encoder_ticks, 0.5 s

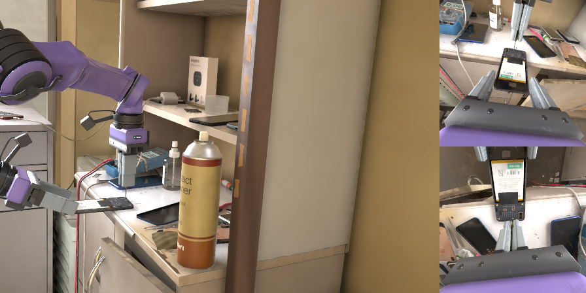R joints 115 -14 46 45 -8 -93 65, 589 52 55, 1 0 -100, -9 100 0, 7. L joints 129 6 42 136 4 95 118, 459 53 17, 91 -5 -41, -5 -100 0, 72. Torso joints 484. Camera 237 -937 350, 50 84 -19, 86 -50 7
3359,1893,2566,2557,1953,988,2782,7,3521,2111,2530,3598,2098,3129,3389,72,484

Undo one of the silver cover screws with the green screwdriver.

3402,1846,2432,2564,2094,1030,3490,0,3520,2110,2529,3598,2096,3131,3390,69,485
